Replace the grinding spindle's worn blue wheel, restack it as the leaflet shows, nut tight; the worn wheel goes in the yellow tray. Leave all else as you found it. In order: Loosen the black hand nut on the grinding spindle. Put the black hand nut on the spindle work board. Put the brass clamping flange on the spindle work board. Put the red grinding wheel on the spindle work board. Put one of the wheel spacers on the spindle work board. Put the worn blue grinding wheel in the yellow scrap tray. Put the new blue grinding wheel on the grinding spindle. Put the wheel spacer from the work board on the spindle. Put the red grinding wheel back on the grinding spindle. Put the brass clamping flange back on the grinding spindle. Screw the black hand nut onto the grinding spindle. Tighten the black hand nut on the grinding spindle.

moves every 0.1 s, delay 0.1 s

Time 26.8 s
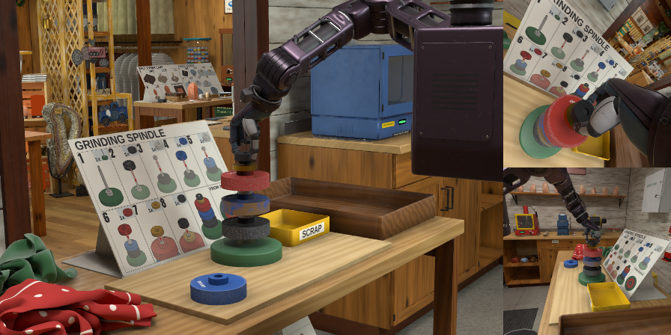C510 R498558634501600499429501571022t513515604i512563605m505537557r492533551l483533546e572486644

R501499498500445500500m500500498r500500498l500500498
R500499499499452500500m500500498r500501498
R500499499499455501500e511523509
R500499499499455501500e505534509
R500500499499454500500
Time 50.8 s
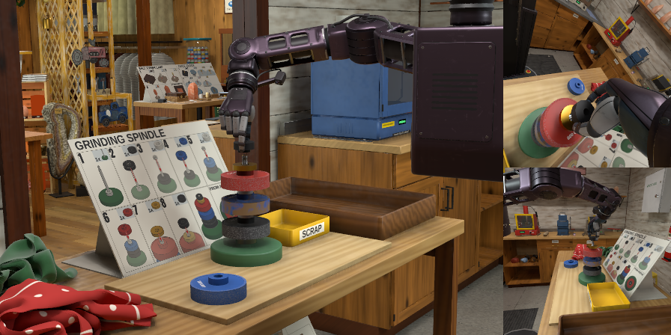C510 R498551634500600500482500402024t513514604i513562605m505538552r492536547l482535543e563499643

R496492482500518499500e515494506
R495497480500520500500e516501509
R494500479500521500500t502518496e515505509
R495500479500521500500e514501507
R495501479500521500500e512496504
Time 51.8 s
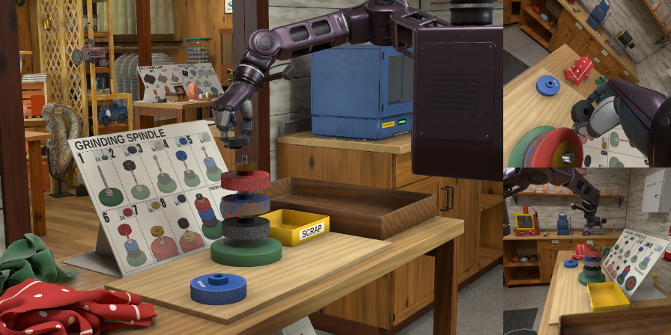C510 R494549618500600500428500431024t514514604i513562605m505538552r492536547l482535543e572491645

R493551472500520500500e478500489
R493555474500518501500e470501484
R494548479500515501500e467495478
R497541482500512500500e469497478
R498535485500511500500e480514491
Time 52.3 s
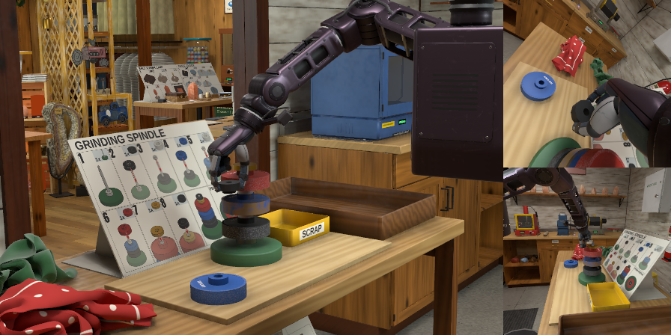C510 R490570607500600500410500456024t514514604i513562605m505538552r492536547l482535543e562490639

R498539484500512500500e491543507
R495546483500515501500e496565513
R494551483500516501500
R494549485500514501500
R496542489501510501500
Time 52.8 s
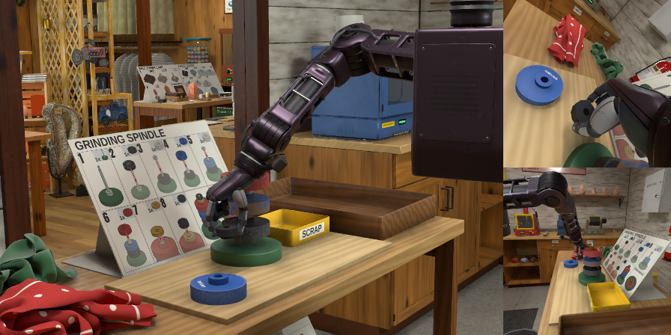C510 R489591599501600499403501476024t514514604i513562605m505538552r492536547l482535543e555509639

R499535494
R500527498
R501519500
R500510499
R500504499
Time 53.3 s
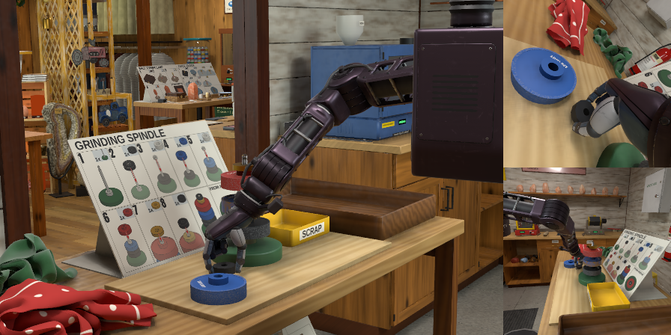C510 R488607596500600500401500484024t514514604i513562605m505538552r492536547l482535543e554526637

hold
hold
hold
R500499498t500509499i500490498
R500498498t500499500i500499500
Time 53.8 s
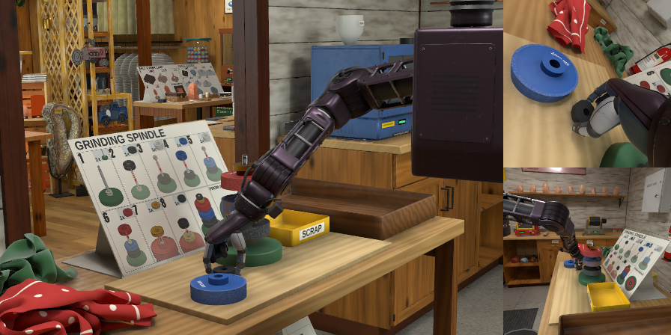C510 R488608596500600500401500484024t514514604i513562605m505538552r492536547l482535543e554527637

Rt500498500i500502500
R500497499t500497500i501504500
R501492499t500491500i501511500m500499502r500500501l500500501e498491500
R500485499500501500500t500488500i500515500m500499506r500498505l500500503
R499475500499502500500t499492500i499511500m500498506r500499504l500499503
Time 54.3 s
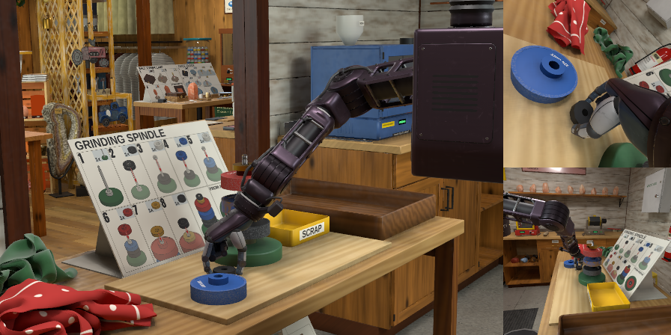C510 R488607596500600500401500484031t514509605i514567605m505538553r492536547l482535543e554526637

R498468503498504500500m500499506r500498504l501498505
R495459508495509502500m500500504r500499504l501498503
R492454512493513503500m500501503r500499504l500500502
R490451516492516503500r500500502l500500501
R490449517491517503500m500500501r500500501l500500501e513471508
